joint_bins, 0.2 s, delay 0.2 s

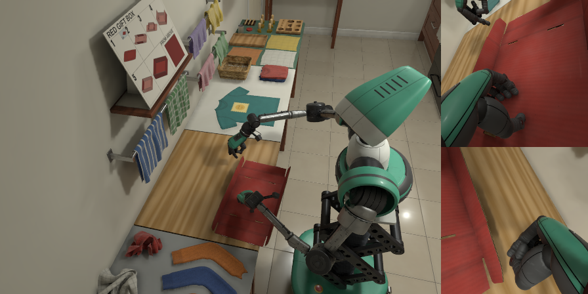R joints 58 43 -53 84 64 -60 -5, 600 -185 62, -2 -2 -100, 82 58 -3, 0, tips 21 44 80, 17 48 124, 6 43 75, -10 40 66, -22 39 60. L joints 26 28 -27 104 54 -74 -30, 474 89 16, 1 -2 -100, -47 88 -2, 37, tips 16 -27 122, 21 -78 125, 4 -81 125, -13 -83 122, -27 -85 110. Torso joints 254. Base. Camera 289 1028 1303, 23 -70 -68, -96 -26 -6

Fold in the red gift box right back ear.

122 133 129 136 127 132 131 0 128 128 128 128 128 128 128 128 128 128 128 128 128 128 128 128 128 128 128 128 128 128 148 128 128 128 128 128 128 128 128 128 128 128 128 128 128 128 128 128 128 128
